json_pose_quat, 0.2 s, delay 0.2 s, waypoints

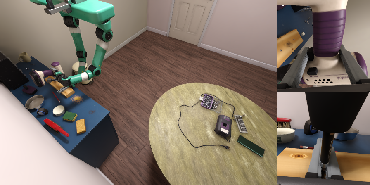R 442 -92 90, 100 -1 3, -1 -100 0, 6. L 386 -103 287, -5 -99 -16, -30 -14 94, 64. Base. Camera 612 966 1017, -50 -37 -78, -58 81 -2
{"right": {"position": [0.442, -0.092, 0.090], "rotation": [0.003, 0.697, -0.003, 0.718], "gripper": 0.006}, "left": {"position": [0.386, -0.103, 0.287], "rotation": [0.642, 0.751, -0.131, 0.080], "gripper": 0.064}, "base": [0.000, 0.000, 0.000]}

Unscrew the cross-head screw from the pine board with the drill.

{"right": {"position": [0.444, -0.093, 0.090], "rotation": [0.007, 0.711, -0.003, 0.703], "gripper": 0.005}, "left": {"position": [0.387, -0.103, 0.285], "rotation": [0.638, 0.752, -0.139, 0.092], "gripper": 0.049}}
